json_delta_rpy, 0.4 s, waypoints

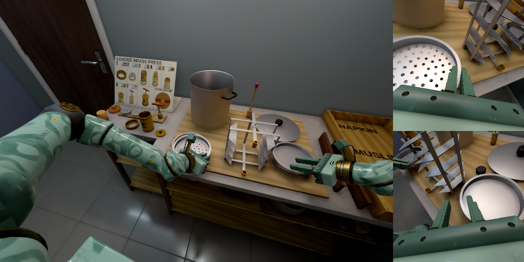R 591 -188 927, 38 72 -58, 89 -46 0, 36. L 520 143 894, 76 -30 -57, -36 -93 1, 8. Base. Camera 133 31 1411, 68 27 -68, 37 -93 0

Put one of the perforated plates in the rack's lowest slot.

{"left": {"position": {"x": -86.2, "y": -102.7, "z": -2.3}, "rotation": {"roll": -0.1, "pitch": 0.2, "yaw": 2.4}, "grip": 0.00}, "base": {"forward": 0.2, "left": 0.0, "turn_left": 0.0}}
